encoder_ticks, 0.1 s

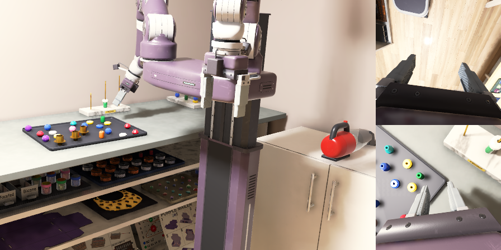R joints 120 54 22 92 84 28 26, -53 -600 92, 34 -35 -87, -72 -69 0, 39. L joints 34 10 16 117 0 37 -34, 323 364 309, 0 0 -100, 0 100 0, 94. Torso joints 872. Base. Camera 1077 1025 534, -67 -69 -26, -72 69 5
3408,2660,2297,3095,3003,2369,2340,39,2432,2163,2230,3384,2048,2464,1664,94,872,0,0,2048

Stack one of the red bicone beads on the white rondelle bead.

3423,2644,2331,3122,2959,2378,2253,39,2432,2163,2230,3384,2048,2464,1664,94,872,0,0,2048
